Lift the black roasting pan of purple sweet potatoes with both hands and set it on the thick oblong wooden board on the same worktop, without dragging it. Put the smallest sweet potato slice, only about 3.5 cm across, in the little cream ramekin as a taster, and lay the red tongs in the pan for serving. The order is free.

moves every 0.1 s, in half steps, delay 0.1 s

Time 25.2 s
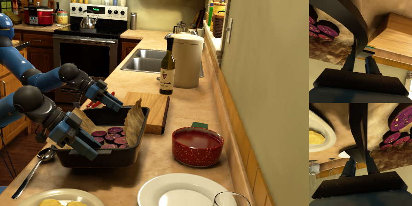C519 R465608463582558498509492599032e363606514 L474607553588545486512507599032e370607617

R494466502497500497500 L495468505
R502472501499500511500 L503472505503498510500
R506478500499500521500 L509478504503500520500
R508482498500500523500 L511482503504500524500
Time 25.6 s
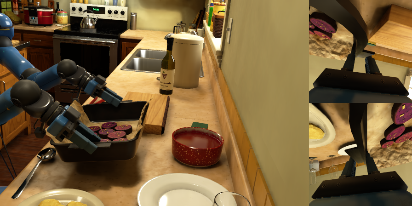C519 R466603463578563498509492599032e365597513 L475602553585550487511507599032e372599616

R506488498500500523500 L509488502504500524500
R500488500498500515500 L503492503502498516500
hold
L495494505
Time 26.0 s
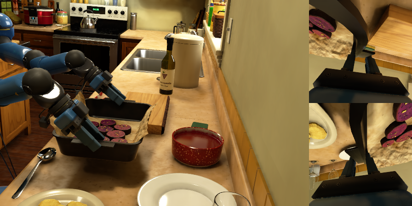C519 R468602463570572498511492599032e368582514 L476602553579560487511508599032e374582616

hold
hold
R498494507 L499494511
R499492513 L498492517
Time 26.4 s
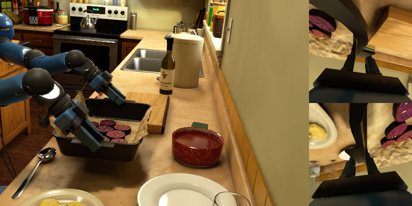C519 R468603463570572499511492599032e368583514 L477602553579560487511507599032e374583616

R502492524 L501494529
R505492536 L504494540
R509494551 L511496555
R513494563 L514496567
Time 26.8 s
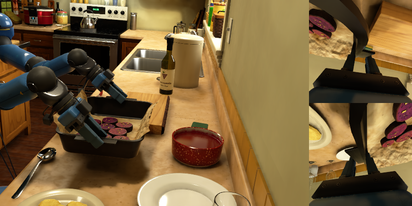C519 R470603471570572498511492599032e370591517 L478602561579560487511508599032e376594619

R516494576 L517494580
R519492588 L518494592
R521492596 L520494600
R522492600 L523494603
